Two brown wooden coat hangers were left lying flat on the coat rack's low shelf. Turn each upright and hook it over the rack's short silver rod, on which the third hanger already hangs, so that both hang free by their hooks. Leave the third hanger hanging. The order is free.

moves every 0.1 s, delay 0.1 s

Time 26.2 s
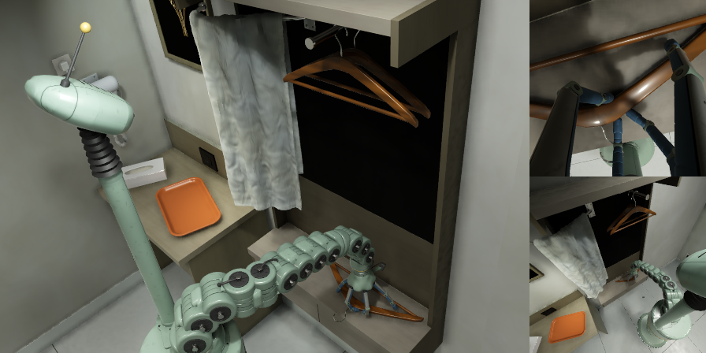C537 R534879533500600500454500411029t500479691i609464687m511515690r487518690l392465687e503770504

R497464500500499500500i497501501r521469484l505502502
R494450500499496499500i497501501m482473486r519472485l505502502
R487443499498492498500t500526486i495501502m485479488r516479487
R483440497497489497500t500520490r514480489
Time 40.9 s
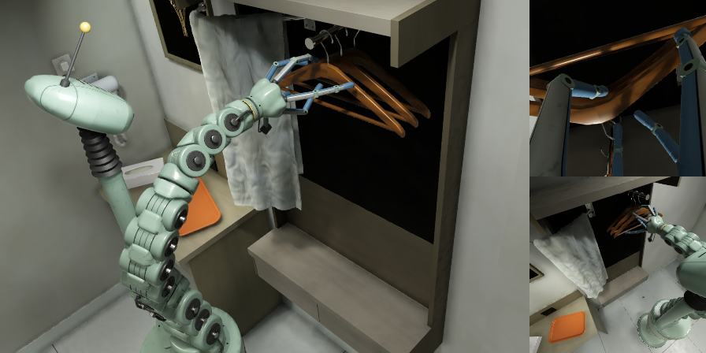C537 R509643530575499566475407527058t500465691i624460677m520528691r479529691l373459675e422664438

R477513478497499504500i509497493e488506473
R478521480495499506500l497499497e492507474
R481524482493500507500
R485524486492500508500
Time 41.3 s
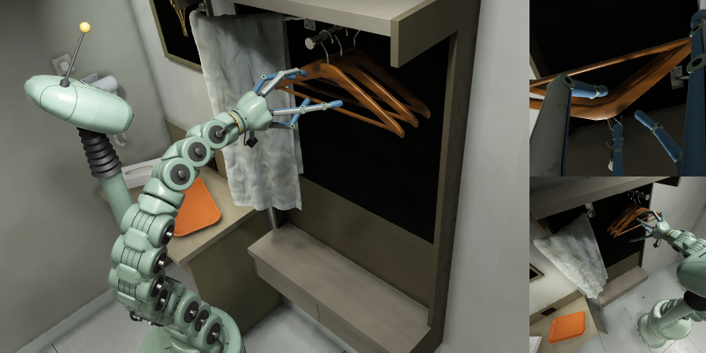C537 R501649521574504567479407530058t500465691i638455665m521528692r479529692l363455666e416666429

R489523491493500508500i501500499
R494517494495500506500
R496509497496500504500
R499504498
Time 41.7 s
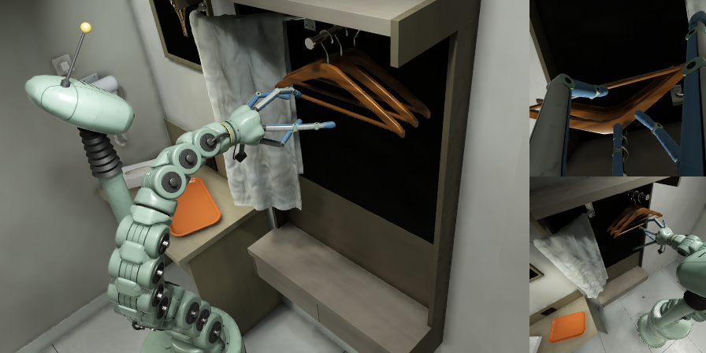C537 R495659517573517566487408538058t500465691i637456667m521528692r479528692l362455665e414667424

hold
R499500500
hold
hold
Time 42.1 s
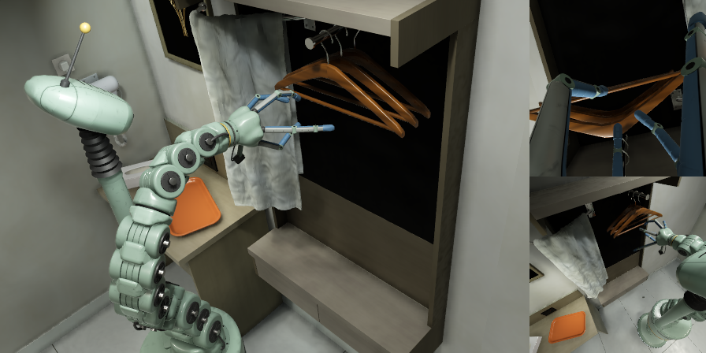C537 R495660516573520565489409540058t500465691i636456668m521528692r479528692l362455665e414667424

hold
hold
hold
hold
